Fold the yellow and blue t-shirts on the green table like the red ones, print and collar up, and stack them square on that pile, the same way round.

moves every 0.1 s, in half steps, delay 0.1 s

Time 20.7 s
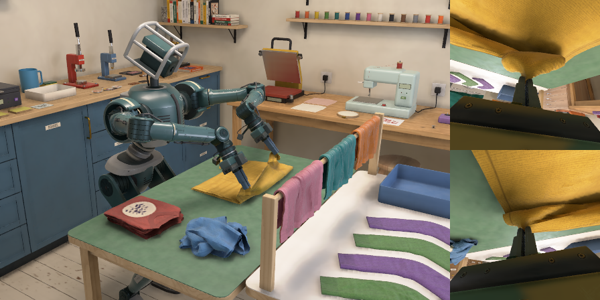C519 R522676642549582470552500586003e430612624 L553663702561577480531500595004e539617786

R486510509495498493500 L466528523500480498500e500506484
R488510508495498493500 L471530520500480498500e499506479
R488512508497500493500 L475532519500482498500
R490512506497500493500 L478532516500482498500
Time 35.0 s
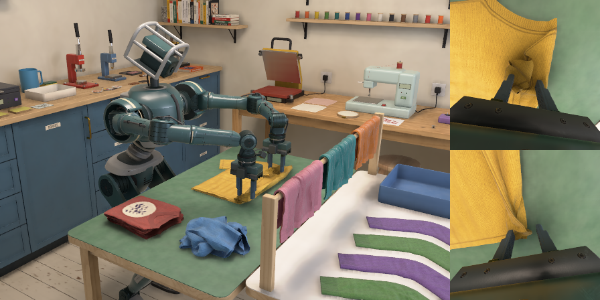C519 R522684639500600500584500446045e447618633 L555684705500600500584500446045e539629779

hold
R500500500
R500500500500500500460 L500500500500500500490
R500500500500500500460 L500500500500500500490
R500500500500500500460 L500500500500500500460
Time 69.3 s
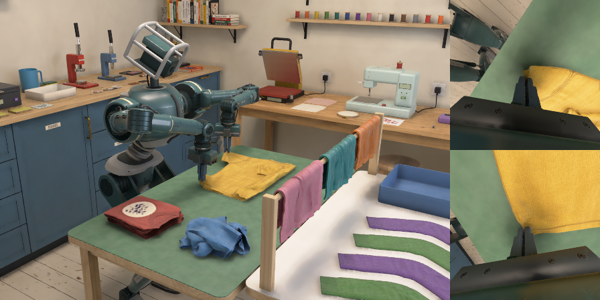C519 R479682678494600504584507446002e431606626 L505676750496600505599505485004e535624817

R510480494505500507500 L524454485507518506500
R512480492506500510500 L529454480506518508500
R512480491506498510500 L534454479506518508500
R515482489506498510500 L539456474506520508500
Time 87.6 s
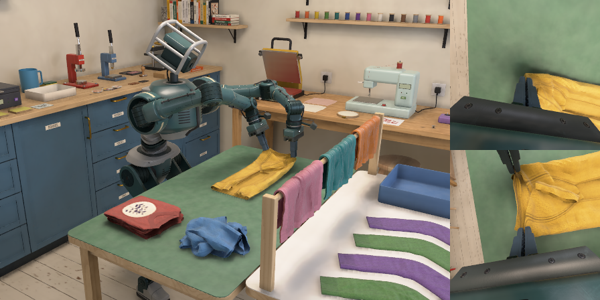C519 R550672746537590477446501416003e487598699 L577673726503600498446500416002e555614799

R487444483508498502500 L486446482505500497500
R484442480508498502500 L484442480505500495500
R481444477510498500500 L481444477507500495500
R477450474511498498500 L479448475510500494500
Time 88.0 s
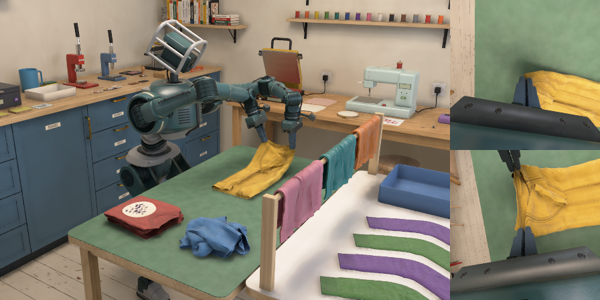C519 R547661742536591482447504415003e482593691 L574662722506600502446505416002e553609793

R479456475511498496500 L479456475512500494500e475472457
R481464477511498496500 L481464477510500494500e476474462
R484474482509498498500 L484474480507500495500e478480468
R490484490 L491486488
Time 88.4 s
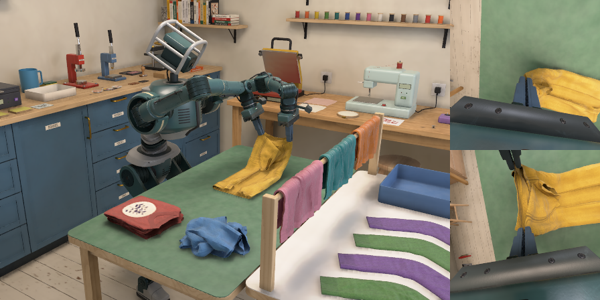C519 R542652737539592490449513415003e475590682 L569653717510599509446513416002e548603785

hold
hold
hold
hold
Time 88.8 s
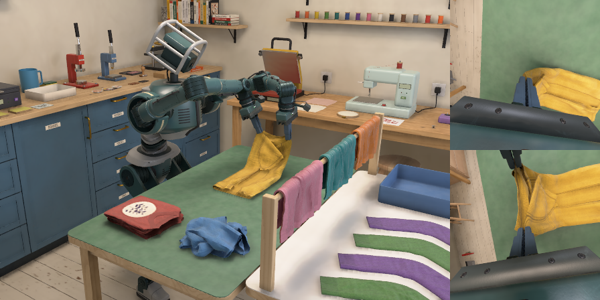C519 R542651736539592491449513415003e474590682 L569652716510599510447514417002e547603784

hold
B500498500
B500494500
B500490500
B500485500
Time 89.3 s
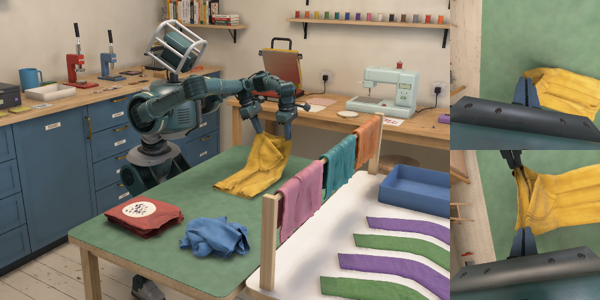C519 R541651735539592491449513415003e473590680 L568652715510599510447514417002e546603782

B500480500
B501476500
B501473500
B501469500
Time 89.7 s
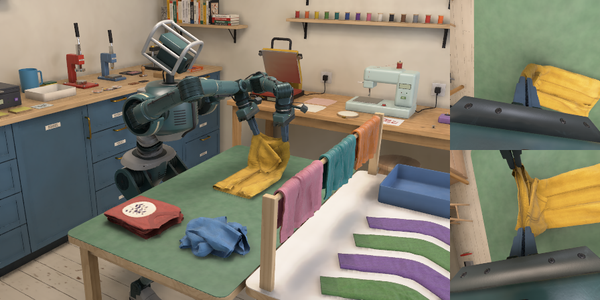C519 R536651726539592491449513415003e468590672 L563652706510599510447514417002e541603774

L500500500 B500466500
B500464500
B500463500
B501462500
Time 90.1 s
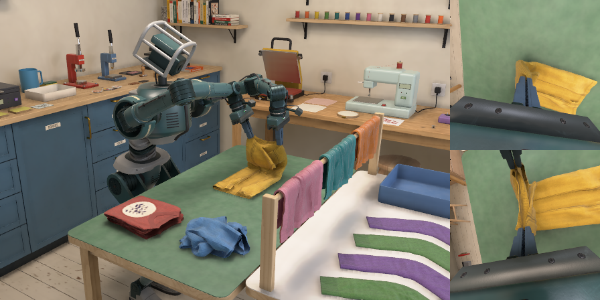C519 R527651714539592491449513415003e460590659 L554652694510599510447514417002e533603762

B501462500
B501461501
B500462501
B500463500
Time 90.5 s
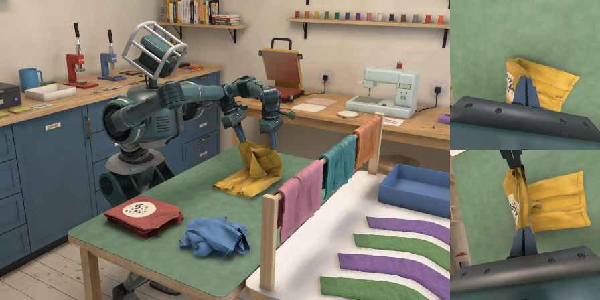C519 R519651700539592491449513415003e452590646 L546652680510599510447514417002e524603748

B500466500
B501469500
B501471500
B500475500
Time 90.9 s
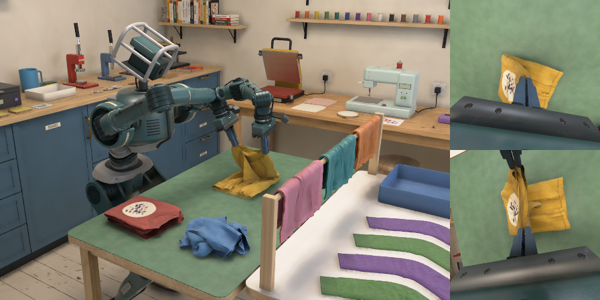C519 R512651690539592491449513415003e445590634 L540652670510599510447514417002e517603737

B500479500
B500484500
B500488500
B500492500
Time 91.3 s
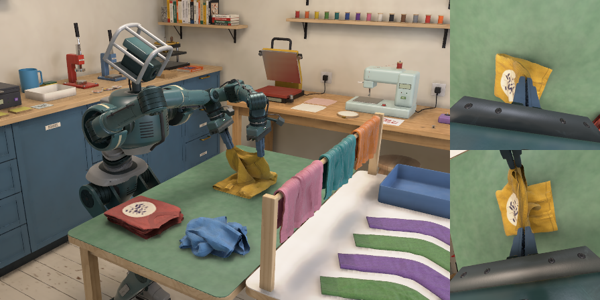C519 R508651683539592491449513415003e441590628 L535652663510599510447514417002e513603730

hold
hold
hold
hold
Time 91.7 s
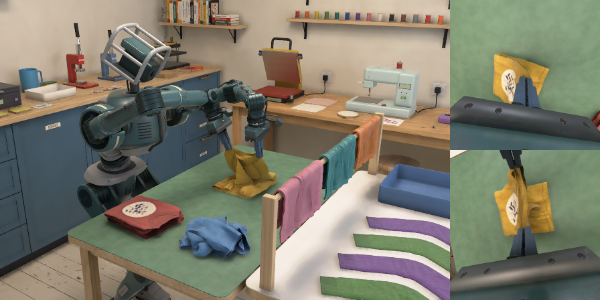C519 R507651682539592491449513415003e440590627 L534652662510599510447514417002e513603730

hold
hold
hold
R497508495503500497500 L497506495503500497500
R494514492505498495500 L494514492504500493500
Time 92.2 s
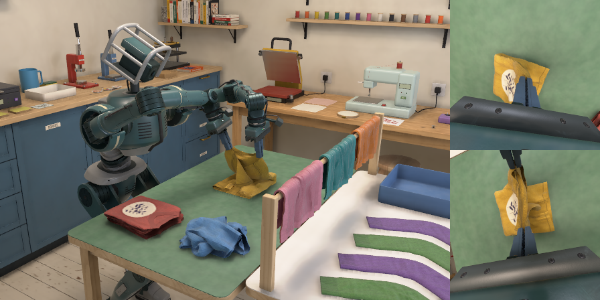C519 R507651682539592491449513415003e440590626 L534652662510599510447514417002e512603729

R490522490508498494500 L491522488507500489500
R489524487510498492500 L491524488507500489500
R489530485510498490500 L487528485507500487500
R489532483512498491500 L489532485507500485500
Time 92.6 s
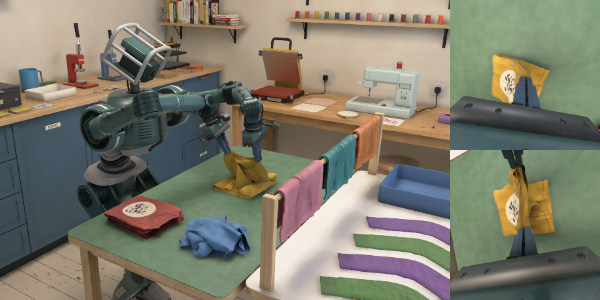C519 R505656679544590497451521415003e436593620 L532656659517597514448521417002e511604725

R489534485513496489500 L487534487510500484500
R489536485513496489500 L489534487510500484500
R489538487513496489500 L491536488512500484500
R490538490515496489500 L492538490512500484500
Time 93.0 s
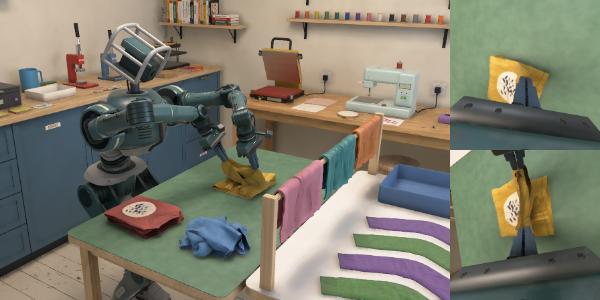C519 R502664676552585507456534417003e432600611 L530664656530593522452534420002e508607719

R492538490515496489500 L492538492514500485500
R492536490515496489500e475538468 L492536492514500485500
R492536492515496489500e476536472 L492536492513500487500e473516463
R494534492515496489500 L494534492513500487500
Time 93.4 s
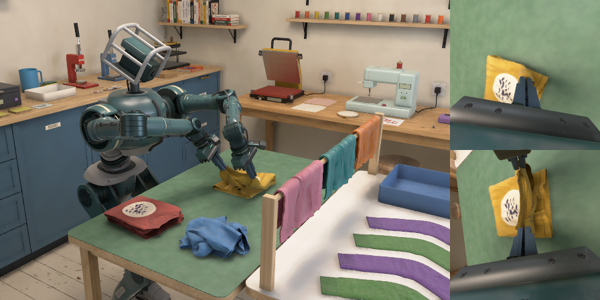C519 R501671674557580516461544420003e427608604 L528671655538587530455546423002e503611712

R495532493514498491500 L495530495511500486500
R497530495512498492500 L497530497509500488500
R498526498510498494500 L498526498509500490500
R498520498508498494500 L497520497508500494500
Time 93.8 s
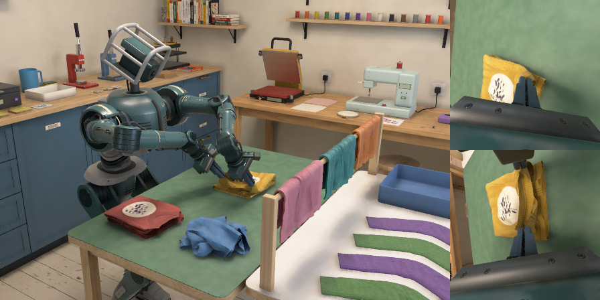C519 R500678673561575525465554424003e423616600 L527678654546581536460555427002e499616706

R498510498
L500504500500500498500
hold
hold
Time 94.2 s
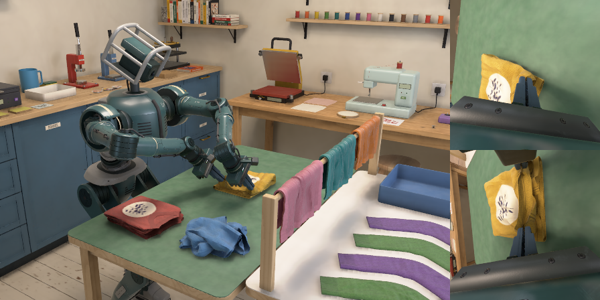C519 R500679672563573527467557425003e422618599 L527680653548579538461558428002e498617705

R500502500500500500540 L500500500500500500540
R500502500500500500540 L500500500500500500540
R500500500500500500540 L500500500500500500540
R500500500500500500532 L500500500502500500533
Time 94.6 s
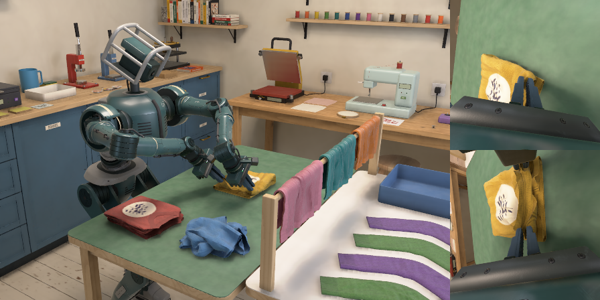C519 R500680672563573527467557425018e422619599 L527680653548579538461558428016e498617705

hold
L500500500500500500500
hold
hold
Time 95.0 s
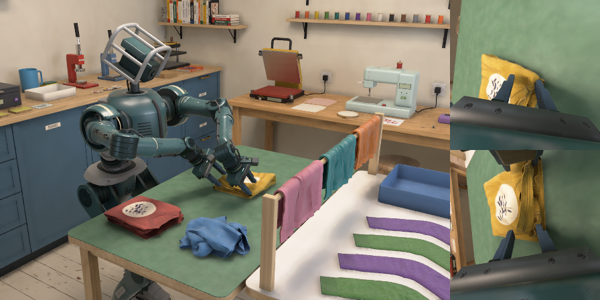C519 R500680672563573527467557425045e422619599 L527680653548579539461558429045e498617705

hold
hold
hold
hold
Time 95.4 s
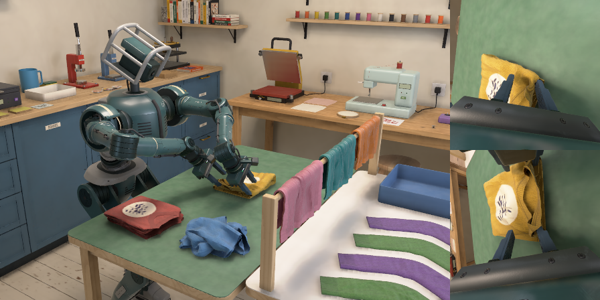C519 R500680672563573527467557425045e422619599 L527680653548579538461558429045e498617705

hold
R498500498495500503500 L498502498495500503500
R497502495490502508500 L497502495490500508500
R497502493485504511500e519470515 L495502493487500511500
R496504491485504513500 L494502490484502515500
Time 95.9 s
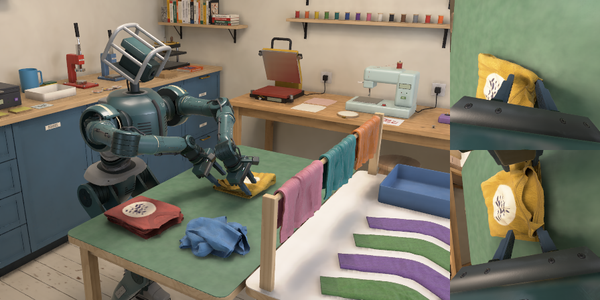C519 R499680671560577522463550422045e424615601 L526680652544583534459552425045e500617707

R492504490483504513500 L492502488482502516500
R491502488480506514500 L492502488480502516500
R489502483478506516500 L491504486480502516500
R486502480480506516500e516466520 L488502481482502516500
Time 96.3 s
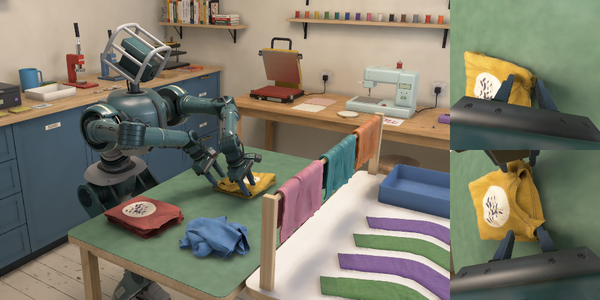C519 R497680669552585508456535417045e428609605 L525681650534592521453536420045e504616712

R483502476482504514500 L483502476484502517500
R480500471484504515500 L481502473482500514500
R480500471484504515500 L481504473482500514500e506502508
R481500473484504515500 L483502474484502515500e505504505
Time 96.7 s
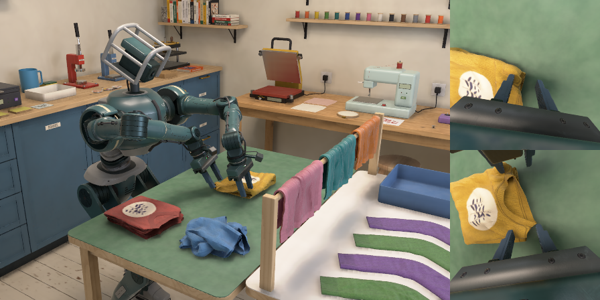C519 R494681663543590496451520415045e429604607 L521681644524597509449520416045e506617714

R486500480487504513500 L486498480487502513500e506500510
R491496488487502511500 L491496488487502511500
R493484494490502510500 L494484492490500510500
R495474497492502508500 L497474497492500508500
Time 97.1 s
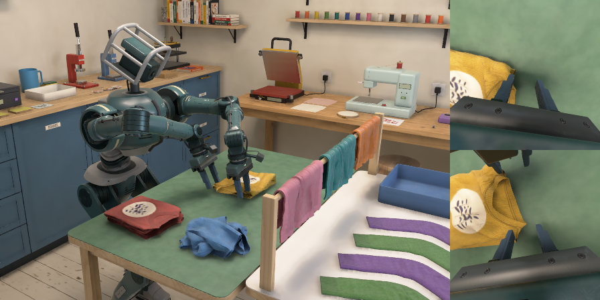C519 R491679660535593487448507415045e431601610 L519680641515599500447508416045e508617716

R497466497494502507500 L497466497494500509500
R498464500496502507500 L497464497494502507500
R498466500496502507500 L498466500495500505500
R498470500 L498470502497500505500
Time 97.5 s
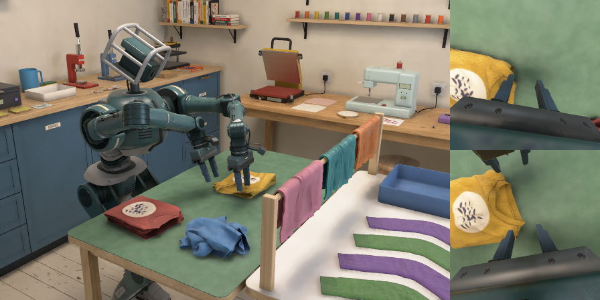C519 R491672659530594483446501416045e431597612 L518673641510599495446501416045e509614719

R500482500498500502500 L500482500
hold
hold
hold
R510500510 L508502510500500502500
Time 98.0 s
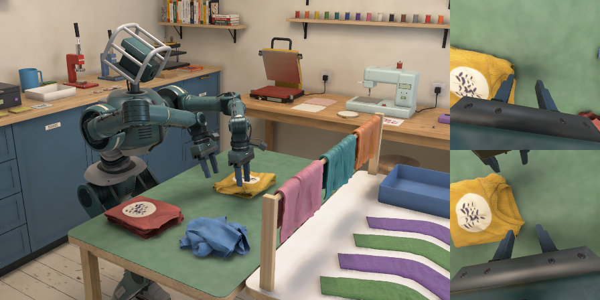C519 R491670659529594482446500416045e430595612 L518670641509599495446500416045e509614719

R520500521502500502500 L516502522501500504500
R526500529e529498527 L525500532505500507500
R530500529502500502500e530500529 L527500533506500508500
R530500529502500502500e528502529 L527500535506500508500
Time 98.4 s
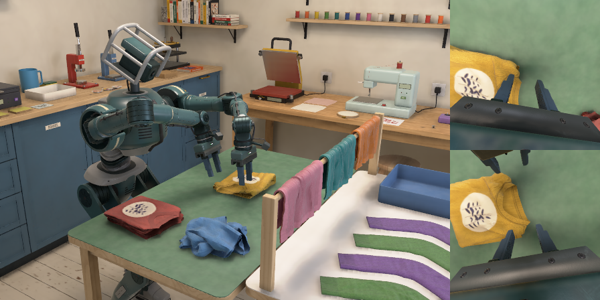C519 R495670664528594482446500416045e436595617 L522670645505600497446500416045e512614723

R528502529503500503500 L525502534505500507500
R523510526 L524508530503500505500
R519520523 L519516525503500505500
R515528516 L516528520
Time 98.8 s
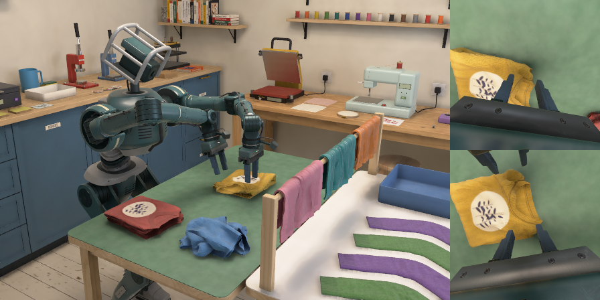C519 R501672670526595484446500416045e441598622 L527672653500600500446500416045e514616727

R510530510500500500500 L511534515e508512512
R505520505 L506524508e504506509
R502508502 Le501500504
hold
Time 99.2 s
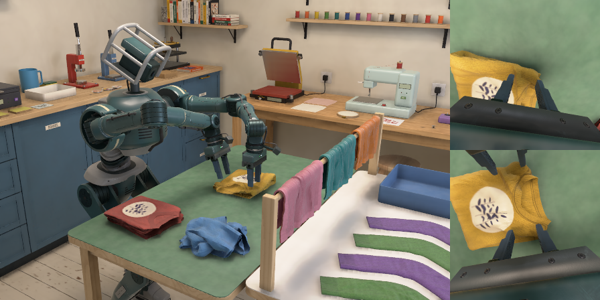C519 R502676672526595484446500416045e443600624 L529677655500600500446500416045e515618729

L498500500
hold
R500506500 L500506500
R500512498 L500512500
R502520498 L500520500
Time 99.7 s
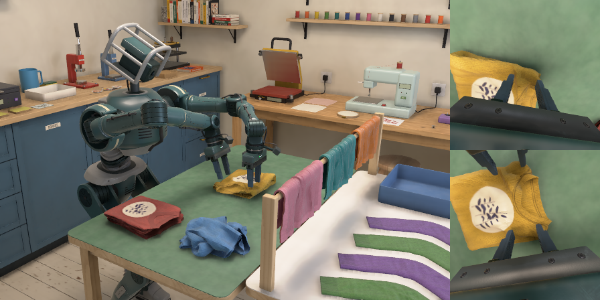C519 R502677672526595484446500416045e444600624 L529677655500600500446500416045e516618729

R502522500 L500522500
R502524500 L500524502
R500526498 L500526500
R500526498 L500526500
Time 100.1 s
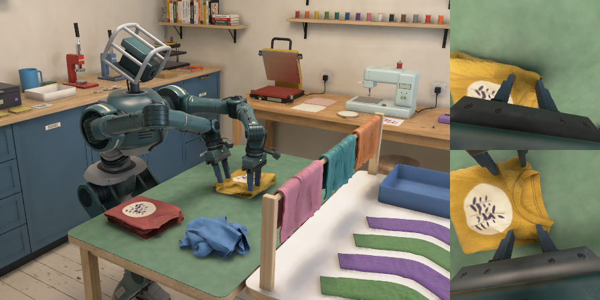C519 R502682672526595484446500416045e445603624 L529682655500600500446500416045e516621729

R502524498 L500524500
R502520498 L500520502
R500516498 L500516500
R500510500 L500512500
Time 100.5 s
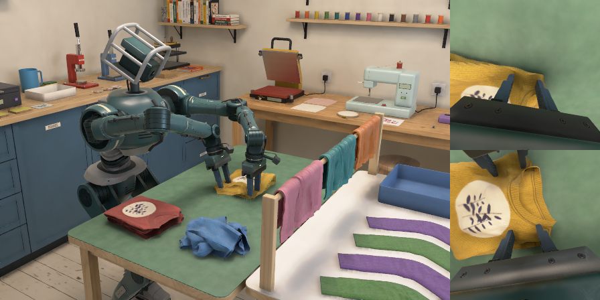C519 R502686671526595484446501416045e446605624 L528686655500600500446500416045e516623729

hold
hold
R500508498500500502490 L500508500500500500490
R500508498500500502490 L500508500500500500490
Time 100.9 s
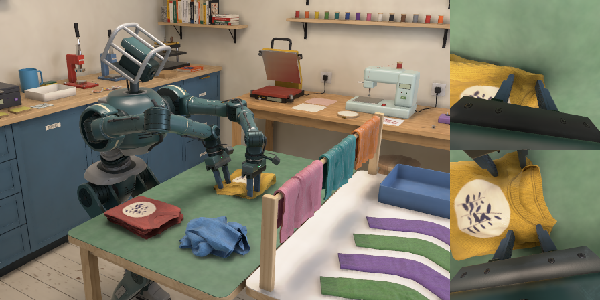C519 R502686671526595483446500416045e446605625 L529687655500600500446500416036e516623728

R500508498500500500490 L500508500500500500490
L500508500500500500490
L500508500500500502490
L498510500500500502490
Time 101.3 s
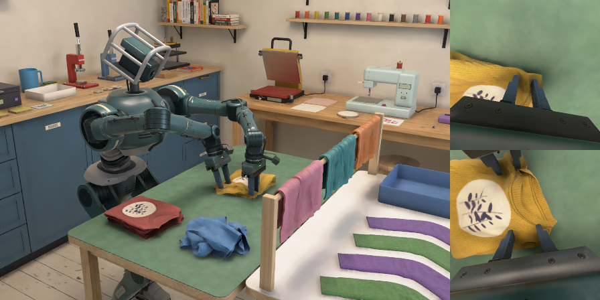C519 R503686671527595483446500416037e446605624 L529687655501600500446500416022e516623729

R500508498500500502490 L498510500500500502490
R500508498500500502490 L498508500500502500491
R500508500500500500490 L500508500500500500493
R500508500500500500490 L500510500500500502495
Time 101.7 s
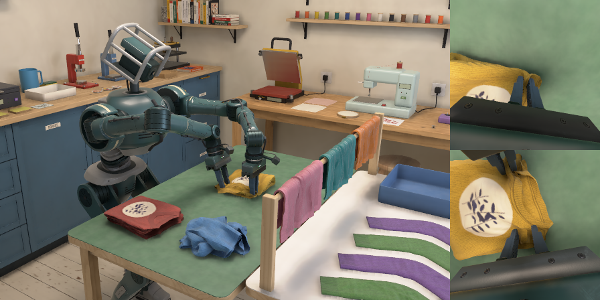C519 R503686671527595483446500416020e446605625 L529687655501600500446500416006e516623729

R498510500502500502490
R498510498502500502491
R498510498500500502494
R498510500500500502494
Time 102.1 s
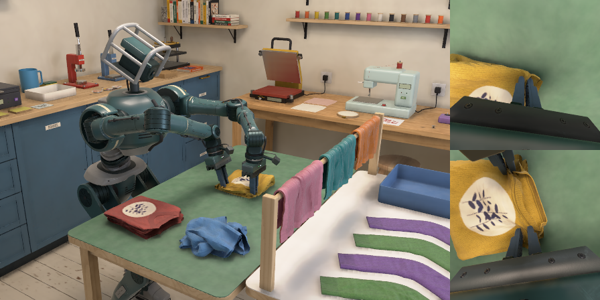C519 R503686671527595483446500416009e446605625 L529687655500600500446500416005e516623729

L500510498500500500490
hold
hold
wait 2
R500500500 L500500500
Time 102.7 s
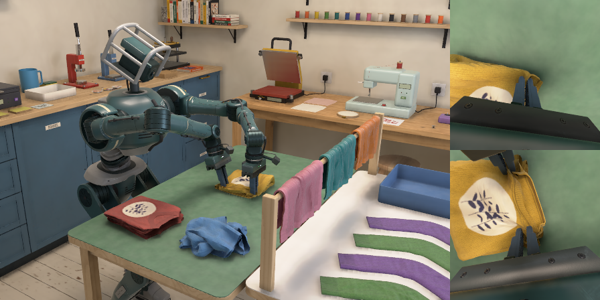C519 R503686671527595483446500416009e446605625 L529687655500600500446500416004e516623729

R500490502 L500490502
R501478504 L502478502e501484504
R501468504 L503468505e501476504
R501462504 L505462505
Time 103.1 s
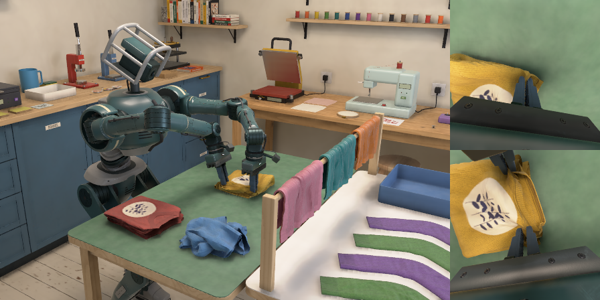C519 R503682672526595483446500416008e445603625 L529682655500600500446500416004e516620730

R501464504 L503464505
R503470505 L502470502
R502476502 L502476502
R500488500 L502486502
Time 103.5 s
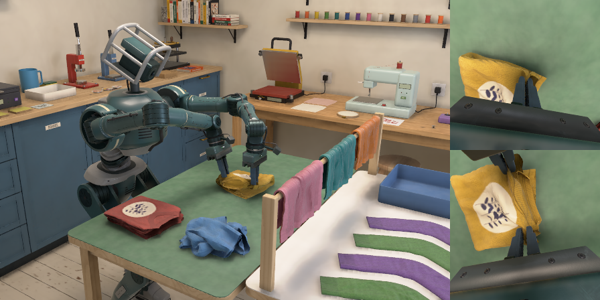C519 R503675673526595483446500416008e444600625 L529676656500600500446500416004e516617731

R500496500
hold
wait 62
R500510500 L498508498
R498520498 L499518496
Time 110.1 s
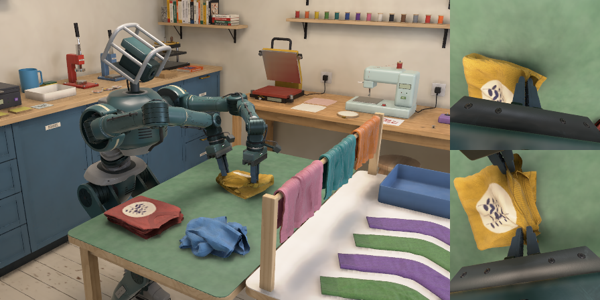C519 R503675673526595483446500416008e444600625 L529676656500600500446500416004e516617731

R497530495 L497526495
R497532495 L497528495
R497532495 L497526495
R497526497 L499522496
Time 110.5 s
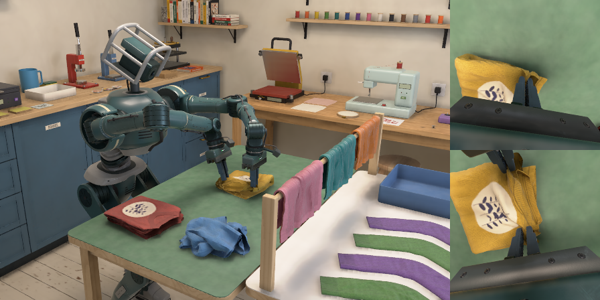C519 R503681672526595483446500416008e445604625 L529681655500600500446500416004e516620729

R498514498e500500500 L498512498
hold
hold
hold
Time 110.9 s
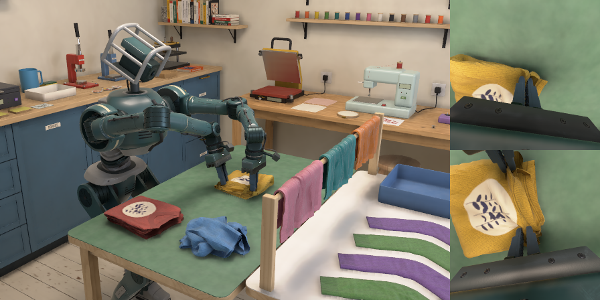C519 R503684672526595483446500416008e445604625 L528683655500600500446500416004e516621729

hold
L500500500500500500540
L500500500500500500540
L500500500500500500540
L500500500500500500540
